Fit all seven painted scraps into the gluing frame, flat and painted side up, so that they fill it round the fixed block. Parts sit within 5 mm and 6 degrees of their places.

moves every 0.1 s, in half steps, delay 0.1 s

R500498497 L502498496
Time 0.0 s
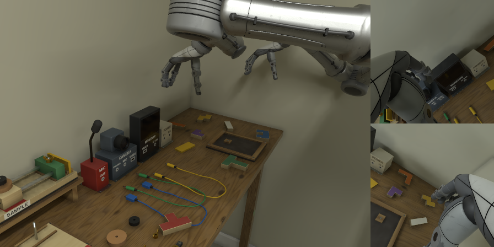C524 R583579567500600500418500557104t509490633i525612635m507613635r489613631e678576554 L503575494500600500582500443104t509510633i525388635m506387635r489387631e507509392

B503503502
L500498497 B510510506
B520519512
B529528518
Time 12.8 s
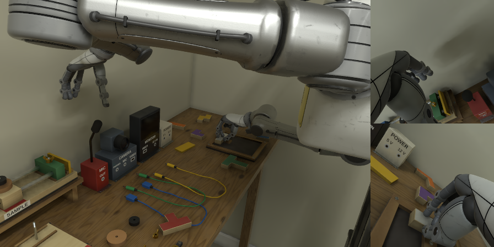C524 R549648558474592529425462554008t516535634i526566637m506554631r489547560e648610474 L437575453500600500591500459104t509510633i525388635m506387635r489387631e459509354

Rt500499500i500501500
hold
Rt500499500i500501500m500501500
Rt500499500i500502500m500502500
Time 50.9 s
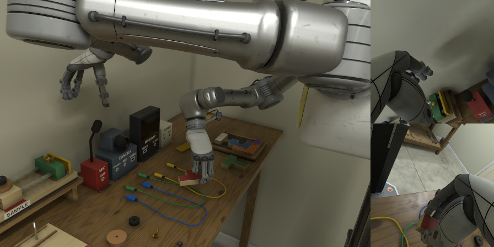C524 R523636461500600500518500402024t515527634i526566635m506567635r489547560e588586533 L437575453500600500591500458104t509510633i525388635m506387635r489387631e459509353

R541500601502524499500t500521494
R542500603502526499500t500521494
R541498601500526500500t500521495m500491497
R541500601500524500500t500521495e583456527
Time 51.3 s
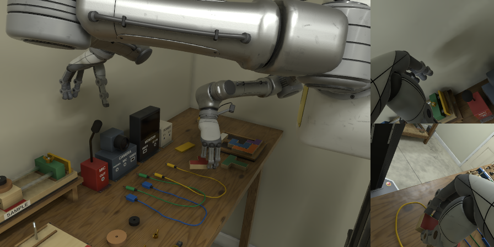C524 R532636484500600500498500400024t515527634i526566635m507568635r489547560e609576543 L437575454500600500591500458104t509510633i525388635m506387635r489387631e459509353

R543500600502524499500t500521494
R543500600502526499500t500521494i498489497
R540498599500524500500t500521494m499491496
R540498599500524500500t500521494
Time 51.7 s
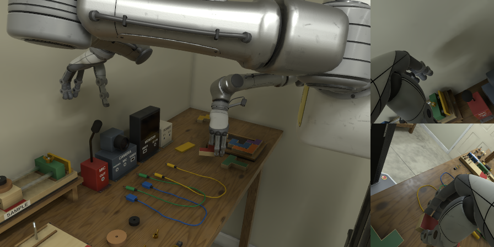C524 R541636506500600499480499402024t515527634i525567636m507568636r489547560e626565548 L438575454500600500591500458104t509510633i525388635m506387635r489387631e459509353

R541498601502524499500t500521494
R541500601502526499500t500521494
R542498598502526499500t500521494
R538508589503522501500t499521494
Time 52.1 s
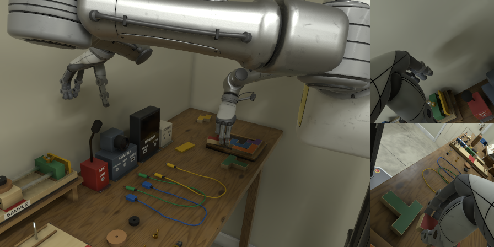C524 R550636529500600499461500408024t515527634i525567636m506568636r489547560e637554549 L438575454500600500591500458104t509510633i525388635m506387635r489387631e459509353

R530524571503518501500t499521494
R521532548500512500500t499521494
R513530530500508500500t499521494
R506522515502504499500t499521494
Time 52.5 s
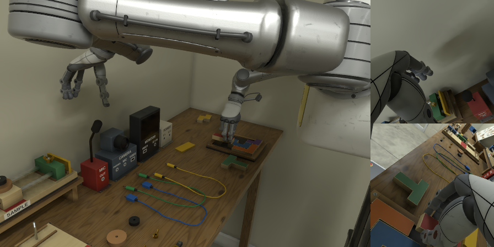C524 R554642541500600499452499412024t515527634i525567636m506568636r489547560e640554548 L438575454500600500591500458104t509510633i525388635m506387635r489387631e459509353

R504512502t499521494
Rt499521494
R502500496t499521494
Rt499521494
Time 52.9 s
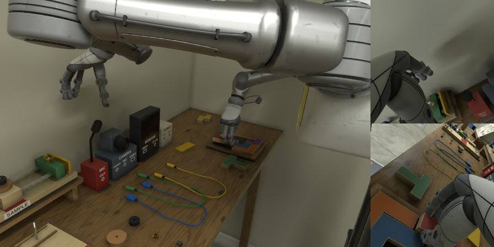C524 R555644542500600500452500412024t515527634i525567636m506568636r489547560e640555548 L437575454500600500591500458104t509510633i525388635m506387635r489387631e459509353

R501498497t499521494
Rt499521494
Rt499521494
Rt498521494
R500496496t498521494
Rt498521494
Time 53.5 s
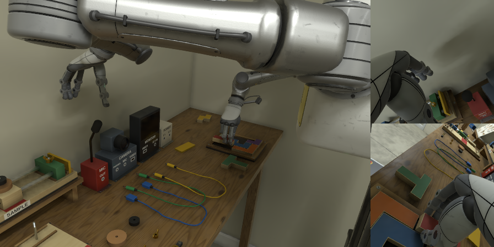C524 R555644541500600500452500412024t515527634i525567636m506568636r489547560e640555548 L437575454500600500591500458104t509510633i525388635m506387635r489387631e459509353

R500498496t498521494
Rt498521494
Rt498521494
Rt498521494
R500498496500504500500t498521494
R499500494500506500500t498521494m500491496
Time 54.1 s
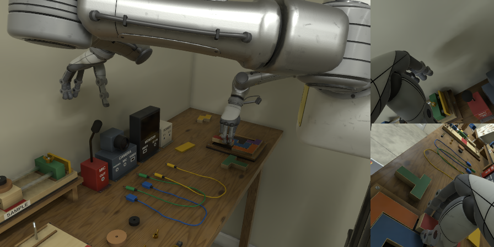C524 R554644541500600500451500413024t515527634i525567636m506568636r489547560e640556548 L437575454500600500591500459104t509510633i525388635m506387635r489387631e459509353

R499504494t498521494
R500508496501502502500t498521494
R500508500499502498500t498521494
R502504503494500494500t497521494
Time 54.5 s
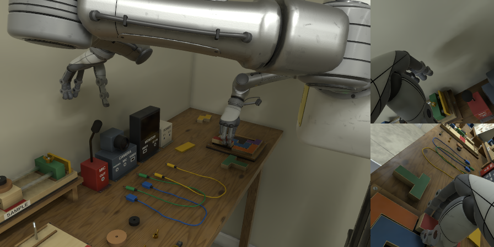C524 R554646541500600500449500414024t515527634i525567636m507568636r489547560e640557547 L437575454500600500591500458104t509510633i525388635m506387635r489387631e459509353

R502500503490500492500t497521494
R499500503489500490500t497521494i499489496
R498500501490500492500t497521494
R500498500t497521494
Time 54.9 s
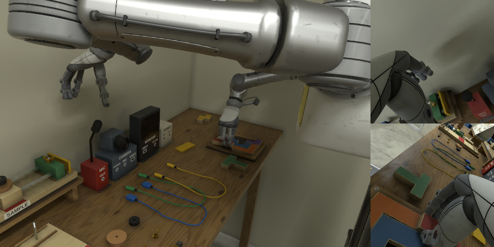C524 R554647542507600493449497414024t515527634i526566636m507568635r489547560e636559548 L437575454500600500591500459104t509510633i525388635m506387635r489387631e459509353

Rt497521494
Rt497521494
Rt497521494
Rt498513497i499494498m500495498
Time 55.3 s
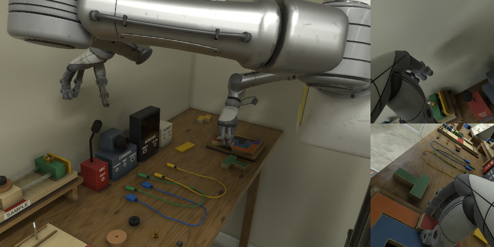C524 R554647542507599491449496414024t515527634i526566636m507567635r489547560e635559548 L438575454500600500591500458104t509510633i525388635m506387635r489387631e459509353

R501498497500498500500t500502500i500499500m500499500
Rt500499500i500501500m500501500
R501498497500500500500
Rt500500499i500501500m500501500
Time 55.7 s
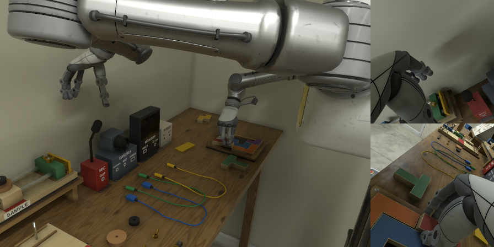C524 R554647542508599491449496414027t514525635i526568636m507569636r489547560e635559548 L437575454500600500591500459104t509510633i525388635m506387635r489387631e459509353

Rt500500499i500501500m500501500
R501494497t499497500i500504500m500504500
R501488497t499493500i500510500m500509500r500498504
R501478495500504500500t499492500i499513499m500512499r500499505
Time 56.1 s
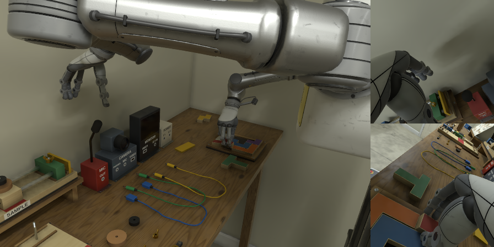C524 R554646542508599491449496414031t514523634i526570636m507571636r489547560e635559548 L438575454500600500591500458104t509510633i525388635m506387635r489387631e459509353

R499466487502514499500t499491500i499513500m500512500r500499506
R496462474503530498500t499493500i499510500m500510500r500499506
R497476460510548501500t499497500r500499505
R497490451515560505500r500498504
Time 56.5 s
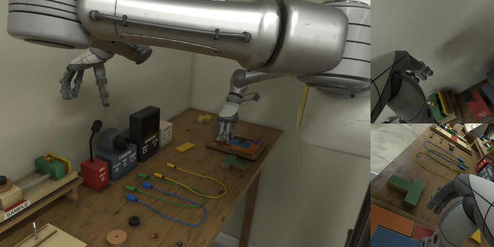C524 R553640539507599493436499423056t512513634i525585636m507585635r489545568e642552548 L437575454500600500591500458104t509510633i525388635m506387635r489387631e459509353

R495498447514564508500t500502500
R493500444511564510500e566552447
R492502442505564509500r500500501e570606414
R491502445503566505500e560636388
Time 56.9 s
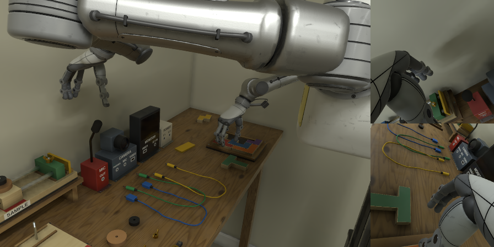C524 R552640528502600499408501460056t513515634i525587636m507587635r489543571e657561537 L438575454500600500591500458104t509510633i525388635m506387635r489387631e460509353

R491502450503568501500e537646369
R491504450503568501500
R491510450503568501500
R490516452503564501500
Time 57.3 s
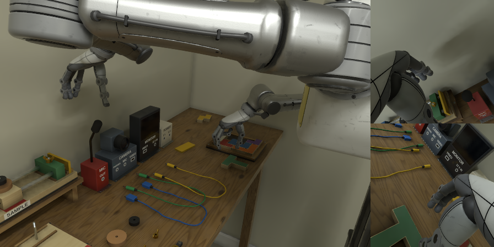C524 R550641517500600499400500509056t513515634i525587636m507587635r489544571e662590508 L438575454500600500591500459104t509510633i525388635m506387635r489387631e459509354

R492520456502556499500
R495520464502544499500
R496516474502532499500
R499510482502520499500
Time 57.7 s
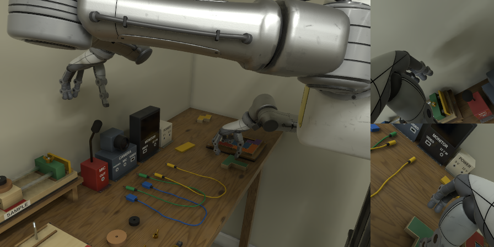C524 R548644509500600500411500545056t513515634i525587636m507587635r489544571e656604483 L437575453500600500591500458104t509510633i525388635m506387635r489387631e459509354

hold
R501500497500502500500
R502500499
R502500499
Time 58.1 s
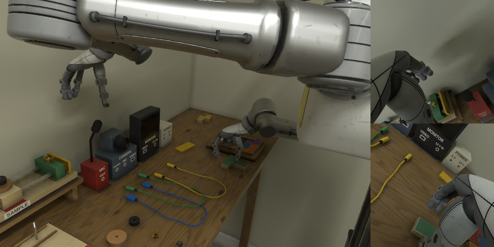C524 R548645508500600500414500551056t513515634i525587636m507587635r489544571e655605480 L437575453500600500591500458104t509510633i525388635m506387635r489387631e459509354

hold
hold
R503500501
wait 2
R502508499t500501500i500499500m500499500
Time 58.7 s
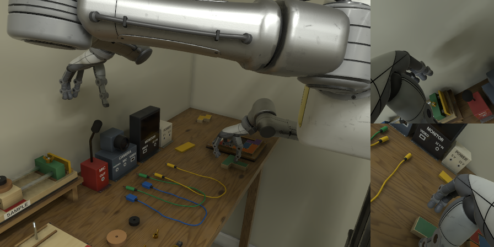C524 R548646508500600500414500551056t513515634i525587636m507587635r489544571e656605480 L437575453500600500591500458104t509510633i525388635m506387635r489387631e459509354

R503518498t501504500i500496500m500496500
R503524498t501505500i500495500m500495500
R502524499i500495500m500495500
R502518499t501504500i500494500m500495500
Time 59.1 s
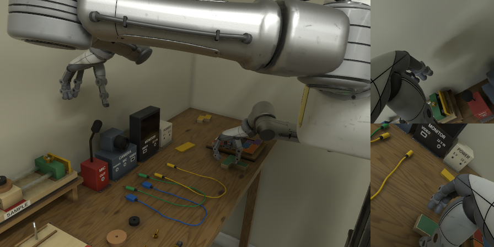C524 R548650508500600500414500551048t513519634i525583636m507583635r489544571e656605479 L437575453500600500591500459104t509510633i525388635m506387635r489387631e459509354

R502512499t501504500i500494500m500495500
Ri500494500m500495500
Rt501504500i500494500m500495500
Rt501504500i500494500m500495500
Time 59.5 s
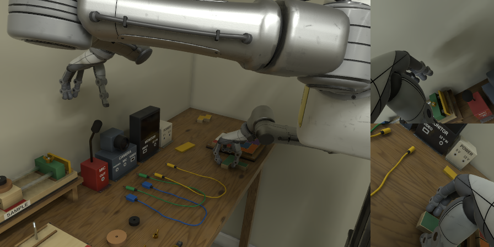C524 R548652508500600500414500551038t514523634i525576636m507577635r489544571e656606478 L437575453500600500591500459104t509510633i525388635m506387635r489387631e459509354

Ri500494500m500495500
Rt501504500i500494500m500495500
Rt501504501i500494500m500495500
Rt500499500i500498500m500495500
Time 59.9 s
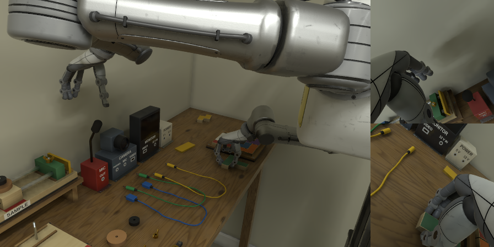C524 R548652508500600500414500551028t515526634i525569636m507571636r489544571e656606478 L437575453500600500591500458104t509510633i525388635m506387635r489387631e459509354

Ri500499499m500494500
Rt501507499i500495499m499498499
Rt502517497i499492498m499496498r500500497
Rt503524494i499489497m499494496
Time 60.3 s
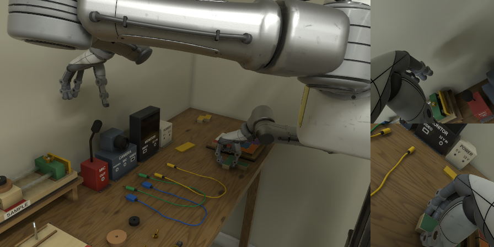C524 R548652508500600500414500551026t514525634i526567636m507568636r489544571e656606478 L437575453500600500591500458104t509510633i525388635m506387635r489387631e459509354

Rt502523493i498488496m500492496r500500497
Rt502523494i498487496m500490496r500500497
R501490497t502522494r500500497
R502480499t502522494r500500497
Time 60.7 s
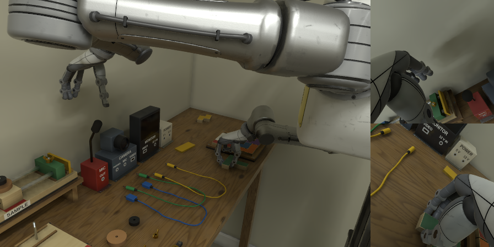C524 R548652508500600500414500551024t515528634i526567636m507568635r489544567e656606478 L437575453500600500591500458104t509510633i525388635m506387635r489387631e459509354

R502464499t502522494r500500497
R504452507500506500500t502522494r500501497
R514448536500528500500t502522494r500501497
R526454568500550500500t502523494r500501497
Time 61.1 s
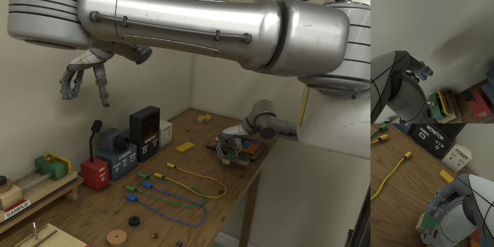C524 R549644510500600500416500554024t515527634i526567636m507568635r489544563e655606479 L437575453500600500591500458104t509510633i525388635m506387635r489387631e459509354

R534472585500564500500t502523494r500501498
R536490593502568499500t502522494e450526478
R535498595501570497500t502522494r499502499e441526486
R535498595502570499500t502522494e431526494
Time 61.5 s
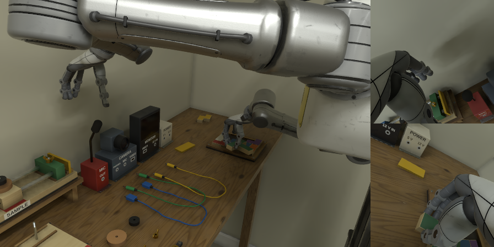C524 R555639529500600499449501586024t515528634i526567636m507568635r489545561e646611474 L437575453500600500591500459104t509510633i525388635m506387635r489387631e459509354

R537498594502572499500t502523494e425526502
R537498594502572499500t502523494e420524514
R536498593502570496500t502522494i498487496e416518526
R535500591502568496500t502522494e416512535
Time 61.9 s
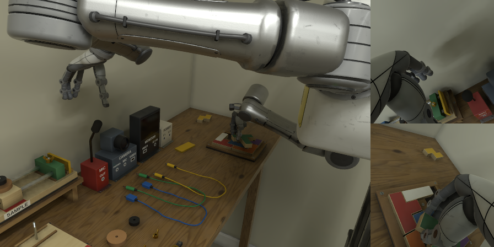C524 R563639549499600499499501600024t515528635i526567636m507568635r488547560e630616476 L437575453500600500591500458104t509510633i525388635m506387635r489387631e459509354

R530508582502562499500t502522494e425506537
R526516571502552499500t502523494m499491497
R521516551503538498500t502523494
R515514533503526498500t502523493
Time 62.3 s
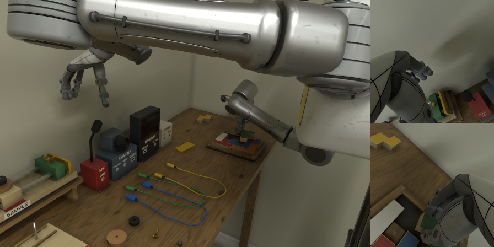C524 R569642566499600499540501592024t515528635i527567636m507568636r488547560e618616483 L437575454500600500591500458104t509510633i525388635m506387635r489387631e459509354

R507510517502514499500t502522493i497486495
R505506504t502522493
R502502499t502522494
Rt502523494
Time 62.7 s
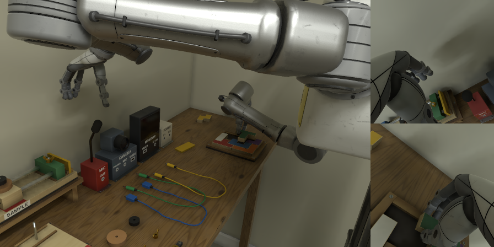C524 R570644569500600500548501588024t515527634i526567636m507568636r488547560e616616483 L437575454500600500591500458104t509510633i525388635m506387635r489387631e459509354

Rt502523494
Rt502523493
Rt502523493
Rt502523493
Rt502523494
R501496497t502523494
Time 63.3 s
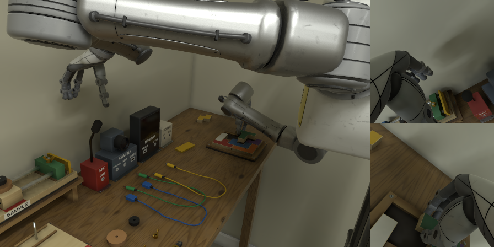C524 R570644569500600500548500588024t515527634i526566636m507568636r488547560e616616483 L437575454500600500591500458104t509510633i525388635m506387635r489387631e459509354

Rt502523494
Rt502523493
Rt502523493
Rt502523493
R503498498500502500500t502523494
R506500499500508500500t502523494
R505502497500508500500t502522494
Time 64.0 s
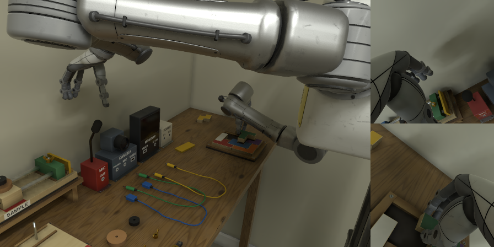C524 R570644569500600500549500587024t515527634i526567636m507568636r488547560e615616483 L437575454500600500591500458104t509510633i525388635m506387635r489387631e459509354

R502506496500504500500t502523493
R501510497t502523493
R501510497t502523493
R500508496t502523494
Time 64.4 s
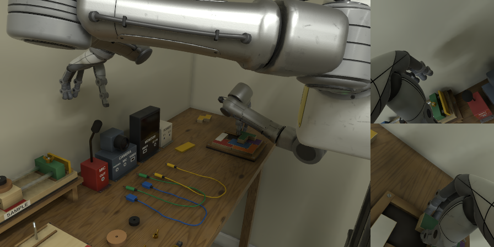C524 R571646569500600500552500585024t515527634i526567636m507568636r488547560e615617483 L437575454500600500591500458104t509510633i525388635m506387635r489387631e459509354

R501508495t502522494
R502508496t502522494
R502506499t502523494e504498507
R503504501t502523494e510496513
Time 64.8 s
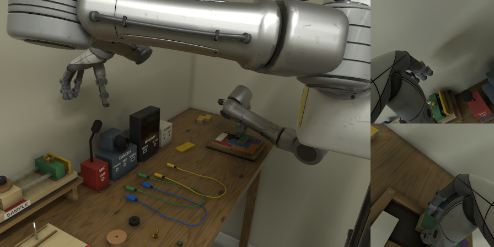C524 R571648569500600500552500585024t515527634i526566636m507568636r488547560e615617482 L437575454500600500591500458104t509510633i525388635m506387635r489387631e459509354

R505502501t502523494e510496513
R504500500t502523494e505498509
Rt502523493
Rt502523493
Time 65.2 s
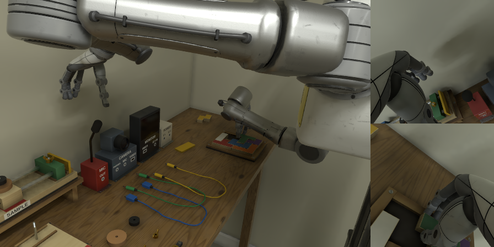C524 R571649569500600500552500586024t515527635i526566636m507568636r488547560e617616484 L437575454500600500591500459104t509510633i525388635m506387635r489387631e459509354

Rt502523493
Rt501513497i499492498m500496498
Rt500501500i500499500m500499500
Rt500499500i500501500m500501500
hold
Rt500500499i500501500m500501500
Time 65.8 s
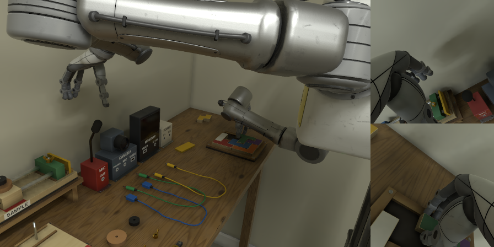C524 R571649569500600500552500585028t514525635i526568636m507569636r488547560e617616484 L437575454500600500591500458104t509510633i525388635m506387635r489387631e459509354

Rt500499500i500501500m500501500
R502494499t499496500i500505500m500504500
R502488499t499494500i499510500m500509500r500498505
R498474501500496500500t499493499i499512499m500511499r501497507
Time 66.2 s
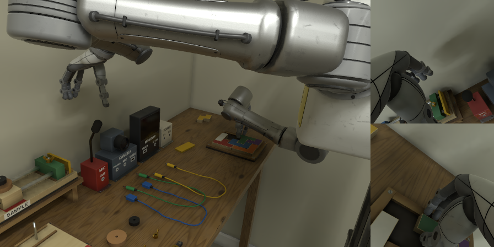C524 R571648569500600500552500586035t514521634i526573636m507573636r488546561e617616484 L437575454500600500591500458104t509510633i525388635m506387635r489387631e459509354

R492454510500488500500t499492499i500512499m500512499r501497507
R482450525500474500500t499492500i500511500m500511500r500499506
R467464547500454500500t498490500i500511500m500511500
R458482562500438500500t498490500i500511500m500511500r500500503
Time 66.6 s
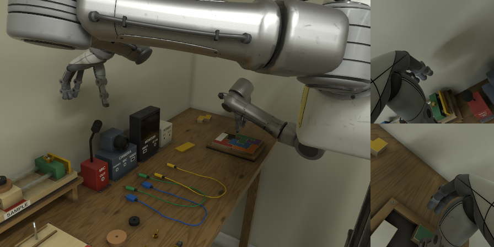C524 R567640575500600500534500594060t512512634i526587636m507587635r489544570e619614491 L437575453500600500591500458104t509510633i525388635m506387635r489387631e459509354

R455492569501432502500t498489500i500511500m500511500e535468575
R455496569501432502500t498490500i500511500m500511500
R454496567501432502500t499494500
R451496566499432503500t500498500
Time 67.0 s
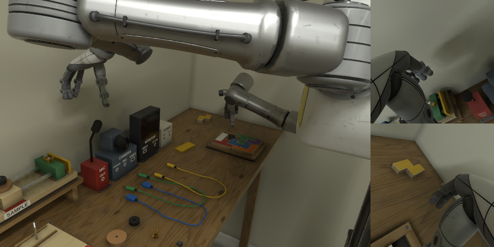C524 R557639590502600499484501599086t510499634i526601636m507601635r489544571e625606507 L438575454500600500591500458104t509510633i525388635m506387635r489387631e459509354

R452496568500434504500t500501500
R454496567500432504500
R454496567502432503500
R454496567502434503500
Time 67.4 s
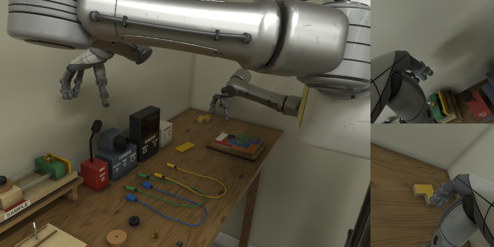C524 R546640605501600499438501578086t510500634i525602636m507602635r489544571e626594525 L437575454500600500591500459104t509510633i525388635m506387635r489387631e459509353

R454498567499434503500
R457502565499436503500
R462514557502446503500
R471522545502458503500
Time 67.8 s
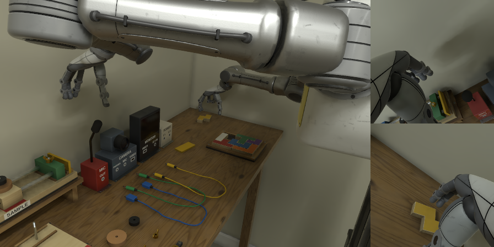C524 R536642619501600499410501543086t510500634i525602636m507602635r489544571e613579541 L437575454500600500591500459104t509510633i525388635m506387635r489387631e459509353

R481522530501470502500
R489512516501480502500
R495504503
hold
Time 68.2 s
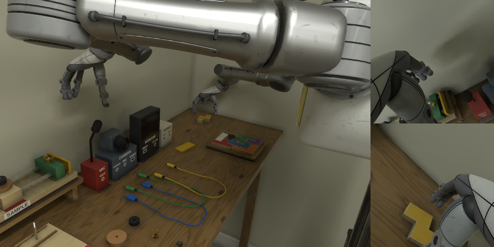C524 R533646624500600499404500527086t510500634i525602636m507602635r489544571e599572545 L437575454500600500591500458104t509510633i525388635m506387635r489387631e459509353

hold
hold
hold
hold
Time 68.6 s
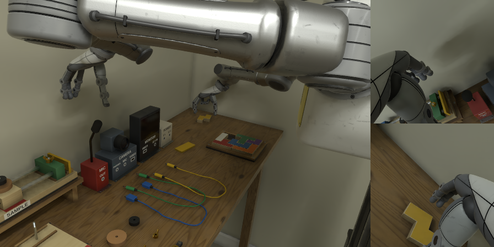C524 R533646624500600500404500528086t510500634i525602636m507602635r489544571e599573545 L438575454500600500591500458104t509510633i525388635m506387635r489387631e460509353

R500496493
hold
hold
hold
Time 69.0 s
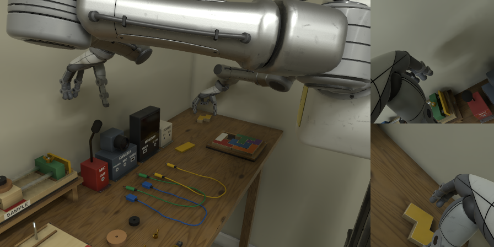C524 R533646623500600500404500528086t510500634i525602636m507602635r489544571e599573545 L438575454500600500591500459104t509510633i525388635m506387635r489387631e460509353

hold
R500500496i500499500m500499500
R500504496t501504500i500496500m500495500
R502506496
R502508496t501504500i500496500m500495500
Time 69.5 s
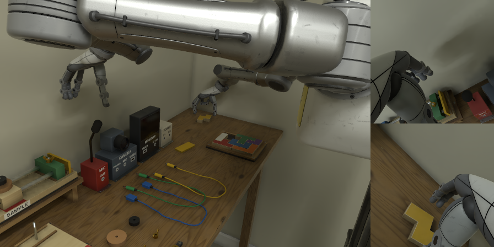C524 R533647623500600500404500528081t511502634i525599636m507599635r489544571e598573545 L437575454500600500591500459104t509510633i525388635m506387635r489387631e459509353

R502514496t501504500i500496500m500495500
R501520495t501504500i500496500m500495500
R501516495t501504500i500496500m500495500
R502508496t501504500i500495500m500495500
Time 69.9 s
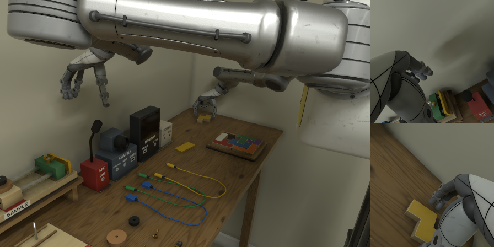C524 R533651623500600499404500528071t511507634i525594636m507593635r489544571e594573544 L438575454500600500591500458104t509510633i525388635m506387635r489387631e459509353

R501500495t501504500i500495500m500495500
Rt501504500i500495500m500495500
Rt501505500i500495500m500495500
Rt501505500i500495500m500495500
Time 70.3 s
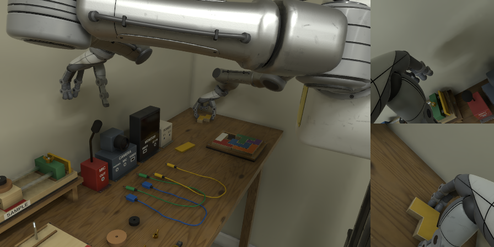C524 R533652623500600500404500528060t512511634i525589636m507587635r489544571e593573544 L437575454500600500591500458104t509510633i525388635m506387635r489387631e459509353

Ri500495500m500495500
Rt500499500i500495500m500500499
Rt500505500i500498500m500498499
Rt501514499i500496500m500495499r500500498
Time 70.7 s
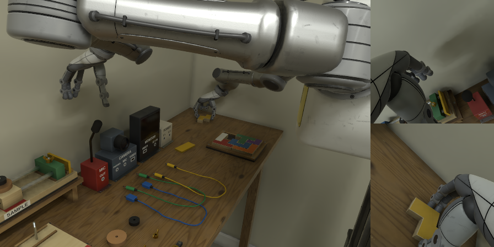C524 R533652623500600500404500528057t512511634i526584636m507585635r489544571e593573544 L437575454500600500591500459104t509510633i525388635m506387635r489387631e460509353

Rt502522498i499493499m500491499r500500497
Rt501522497i499491499m500490498r500500497
Rt501522497i499489498m499488497r500500497
Rt501521497r500500497
